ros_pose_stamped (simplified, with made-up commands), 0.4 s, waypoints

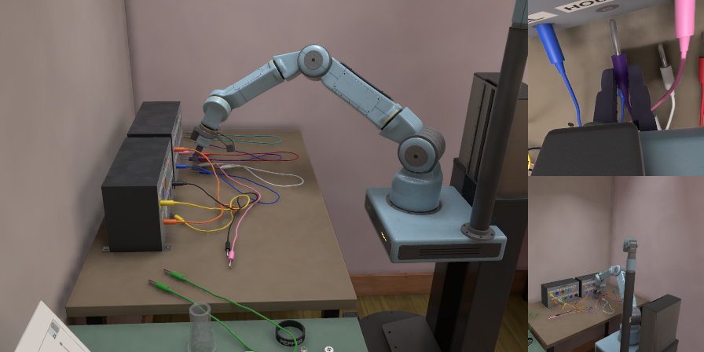R 732 -204 60, 42 -1 -91, -1 -100 0, 12. Base. Camera 621 1401 748, -6 -90 -43, -100 7 1
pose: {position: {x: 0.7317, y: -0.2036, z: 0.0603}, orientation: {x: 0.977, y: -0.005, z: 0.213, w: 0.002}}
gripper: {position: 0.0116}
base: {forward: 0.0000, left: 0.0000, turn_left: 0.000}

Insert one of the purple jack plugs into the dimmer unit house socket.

pose: {position: {x: 0.7500, y: -0.2025, z: 0.0601}, orientation: {x: 0.977, y: -0.006, z: 0.213, w: 0.002}}
gripper: {position: 0.0000}
base: {forward: 0.0001, left: -0.0001, turn_left: 0.001}
